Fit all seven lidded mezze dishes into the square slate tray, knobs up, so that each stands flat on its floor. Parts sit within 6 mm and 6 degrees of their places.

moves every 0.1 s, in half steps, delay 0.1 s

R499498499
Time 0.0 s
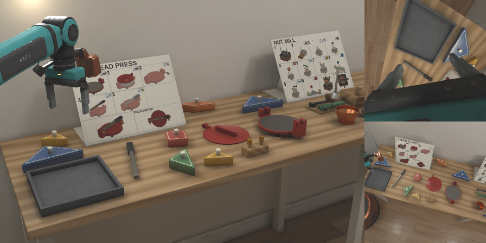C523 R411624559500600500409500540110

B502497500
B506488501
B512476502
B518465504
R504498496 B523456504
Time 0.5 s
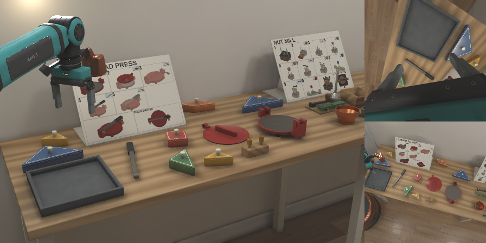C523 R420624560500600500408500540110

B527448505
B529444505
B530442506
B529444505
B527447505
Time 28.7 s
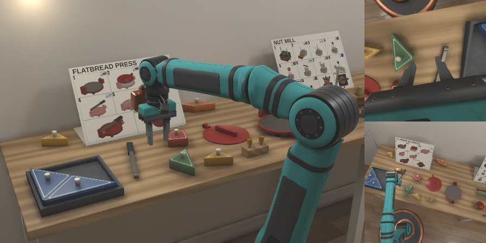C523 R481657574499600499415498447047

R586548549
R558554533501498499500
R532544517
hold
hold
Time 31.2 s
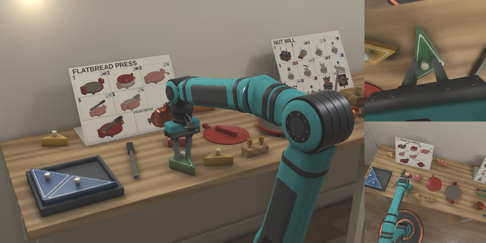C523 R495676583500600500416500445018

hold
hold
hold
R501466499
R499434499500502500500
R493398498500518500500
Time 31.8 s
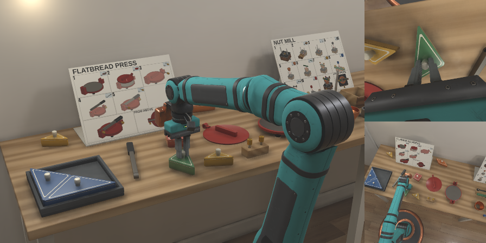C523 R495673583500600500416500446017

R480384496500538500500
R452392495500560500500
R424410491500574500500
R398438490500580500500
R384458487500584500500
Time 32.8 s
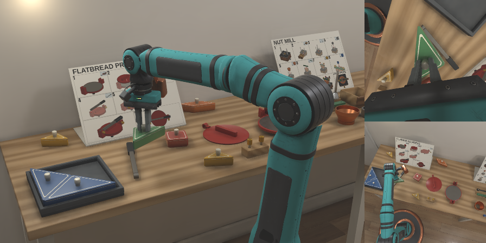C523 R459650580501600500409501542017

R373498486499586501500
R373500486499586501500
R373504486500586500500
R375510485500586500500
R379522487501584501500
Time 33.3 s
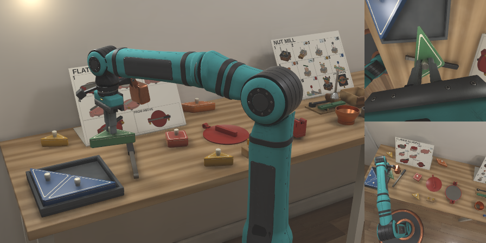C523 R433651578501600500450501587017

R397546489500580503500
R421568491500570503500
R454582494499548501500
R480578496
R496554498
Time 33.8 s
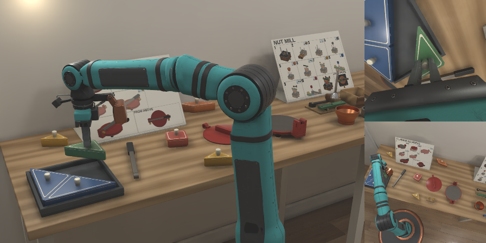C523 R417664576500600500491500600017

hold
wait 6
R503496497
hold
hold
hold
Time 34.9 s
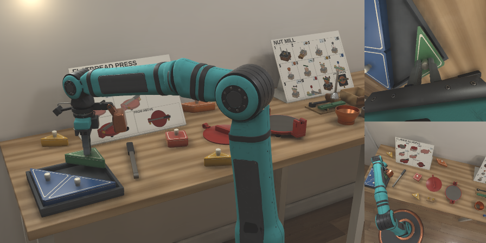C523 R417668576500600499492501600017

R500498497
R500502497
R501506499
R503508500
R503510500
R503510500
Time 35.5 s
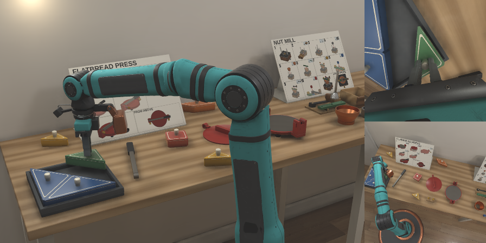C523 R417670576500600499492501600017

R500512500
R500512500
R501510499
R503508500
R501506499
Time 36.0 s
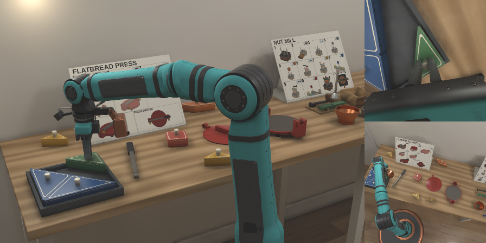C523 R417673577500600499492501600017

R501502499
hold
hold
R501498499500500500529
hold
hold
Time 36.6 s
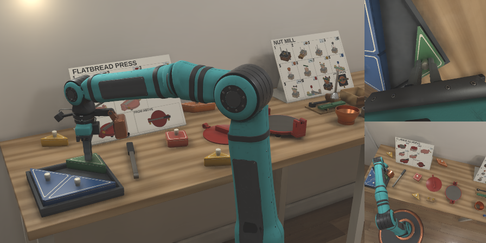C523 R417673577500600500492501600029

hold
hold
hold
R502468496
R503434500
R512398510
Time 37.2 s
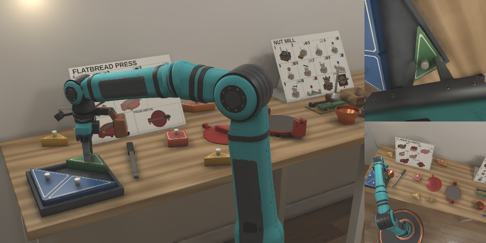C523 R417670577500600499492501600046

R524382526
R546388550
R567406569
R587434583
R603460588501502499500
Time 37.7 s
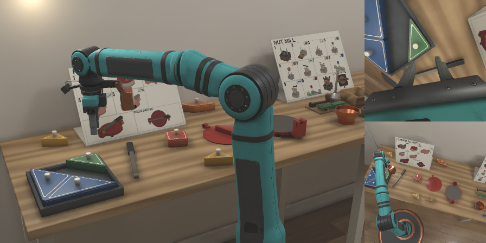C523 R427650588500600499492501600046

R613478587
R618490584
R623494580
R626498577
R627500573
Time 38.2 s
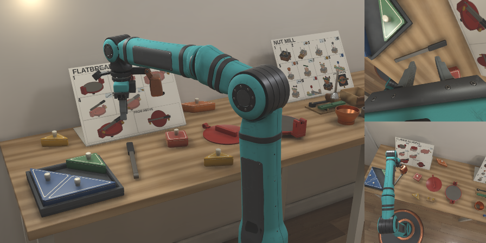C523 R450647605500600499493501600046

R629500572
R629498572
R630498573501502499500
R629500574
R626500577
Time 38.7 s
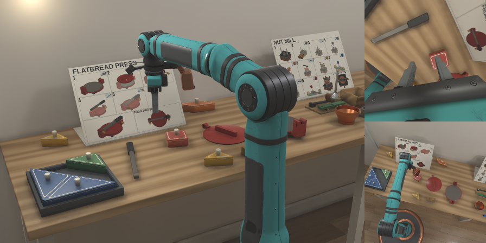C523 R476647620500600499493501600046

R623500580
R620500585
R615500592
R611498599
R601498606
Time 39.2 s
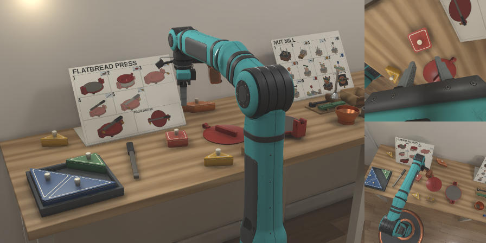C523 R500647638500600499494501600046

R592500614501502499500
R577500622
R564500631
R548500638
R533500641
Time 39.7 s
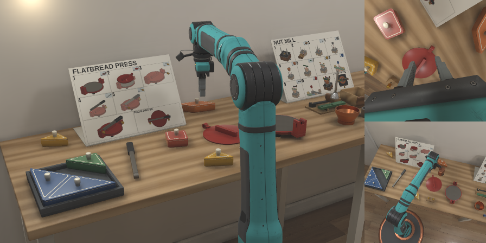C523 R515647664500600499494501600046

R517500642
R501500643
R490504643
R479508642
R469514640501502501500
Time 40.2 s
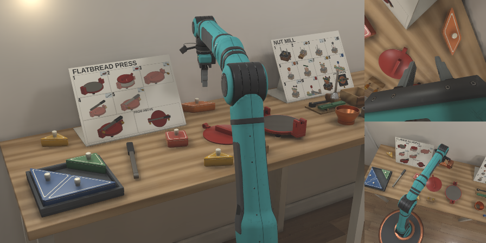C523 R516648693501600499494501600046

R464524632
R468554601
R478584564
R489596529
R495586510
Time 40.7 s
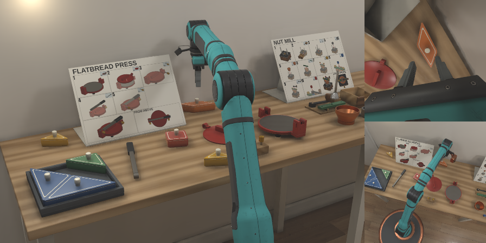C523 R510660713500600499495501600046

R499558501
hold
hold
hold
hold
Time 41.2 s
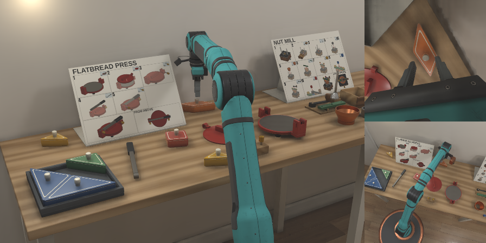C523 R510667713500600500495500600046

R501518499
R501538499
R500550500
R500546500
R500530497
R500514497
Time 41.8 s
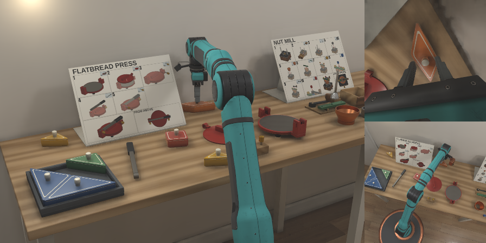C523 R509675713500600500495500600046

hold
R501498499501500499460
R501498499501500499460
R501496499500500500466
hold
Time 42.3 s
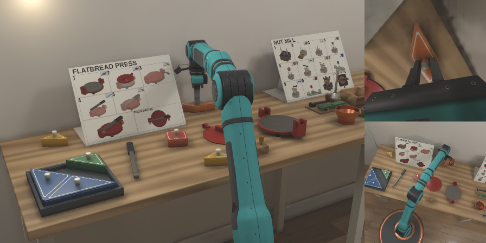C523 R509676714500600500495500600018

hold
hold
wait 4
R502464496
R502432496
R503394494
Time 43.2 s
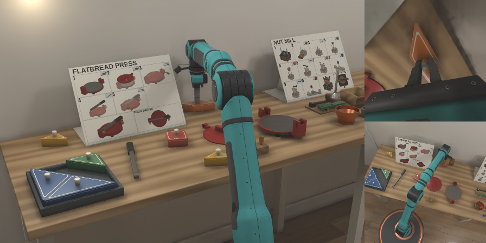C523 R509673713500600500495500600017

R502372490
R505362479
R509360462
R512370440
R517382419
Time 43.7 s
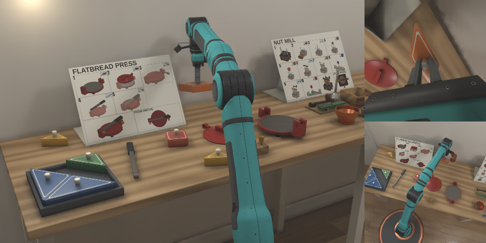C523 R510647709500600500495500600017

R518400399
R516420382
R512440369
R507458363
R500474358
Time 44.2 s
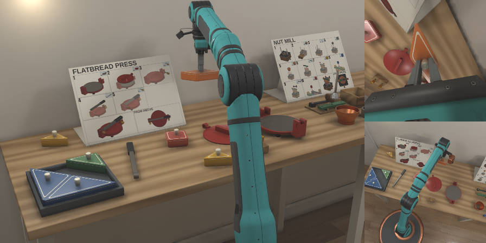C523 R513632685500600500495500600017

R490484357500498500500
R479492356
R469494357
R457496362500498500500
R447496366500496500500
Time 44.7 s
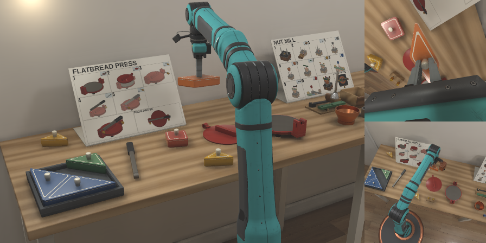C523 R508630657500600501494500600017

R436494371
R427494377500496500500
R417494383
R408496389499496501500
R399496397
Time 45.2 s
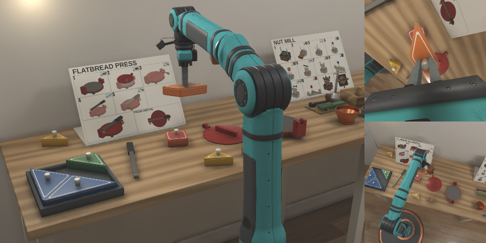C523 R493630632501600501492499600017

R393496402499496501500
R389496409
R386496412499496501500
R383496418
R380496420499496501500
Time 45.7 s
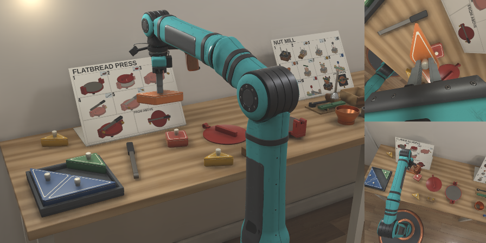C523 R471630614501600500490500599017

R376496424
R374496426
R374496428501496501500
R373496430
R373494430500496503500
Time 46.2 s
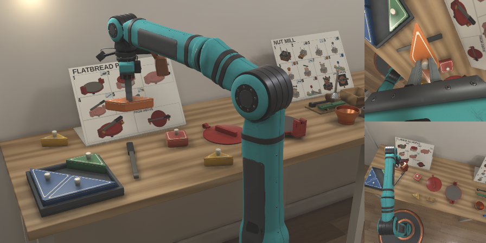C523 R445630599501600501488499599017

R373496430499496501500
R374496428
R374496428
R376500424499498501500
R377506423499496501500
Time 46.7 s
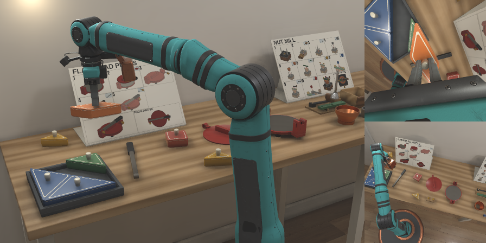C523 R420630585501600501486500599017

R383524423
R391542423
R406570431501496501500
R425592439
R448612455
